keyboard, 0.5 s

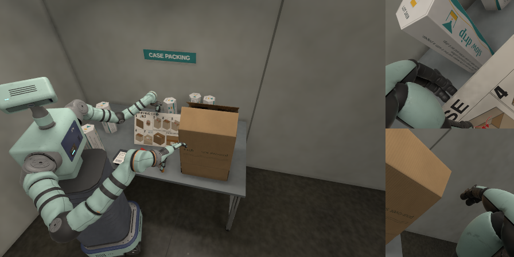R -83 612 529, 32 91 27, 69 -42 59, 81, tips 12 -31 89, 17 110 90, 4 111 90. L -301 901 1276, -4 97 -24, -14 -24 -96, 37, tips 13 -13 104, 18 -63 105, 3 -64 105. Base. Camera 1157, 0 64 77, 100 0 0

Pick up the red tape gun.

L> f1 x28 thumb 1 -12 -2 index 0 8 -2 middle 0 5 -2
